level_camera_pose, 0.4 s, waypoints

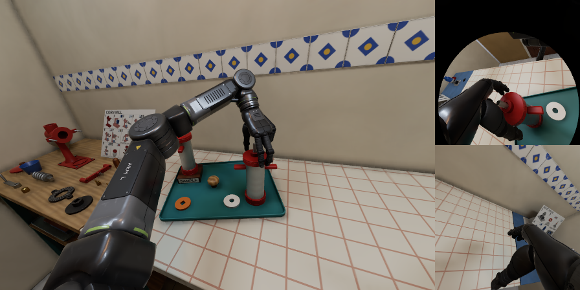R 480 163 62, 0 100 0, 72 1 69, 96, tips 15 -12 123, 21 106 124, 4 106 125, -13 107 122, -28 104 102. L 87 264 428, -1 100 0, -33 0 94, 88, tips 15 5 124, 24 -98 126, 6 -98 125, -10 -40 60, -22 -40 54. Head 47 21. Camera 1303, -5 46 89, 99 11 0
R620541265500600500572501569096t500500500i500500500m500500500r500500500l500500500 L522566357499600500467500594088t500500500i500500500m500500500r500500500l500500500 E500500

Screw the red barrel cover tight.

R620541266 L522566357500600500407500536087i500499500r500500504l501501506
